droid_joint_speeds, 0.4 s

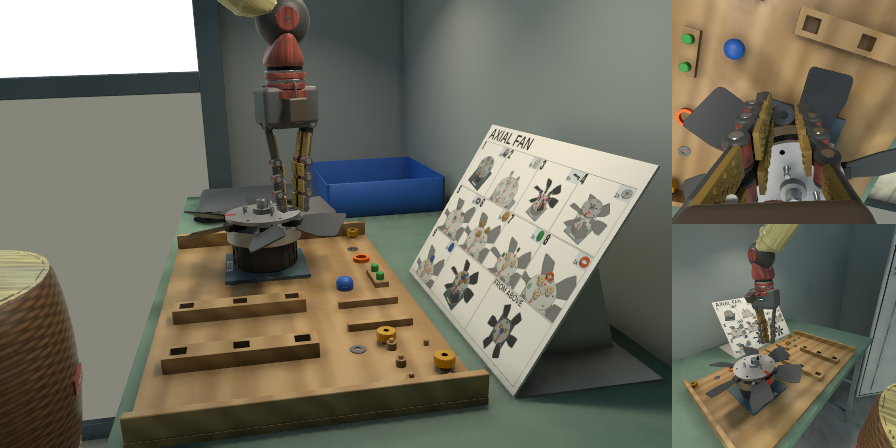R joints -1 5 29 94 -1 53 77, 564 10 166, -1 -1 -100, -97 -25 1, 20. Torso joints 146. Base. Camera 416 -909 387, 23 93 -28, 97 -24 -3

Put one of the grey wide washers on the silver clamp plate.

[-0.34, -0.07, 0.01, 0.07, 0.00, -0.01, 0.59, 0.86, 0.000, 0.000, 0.000, 0.000]
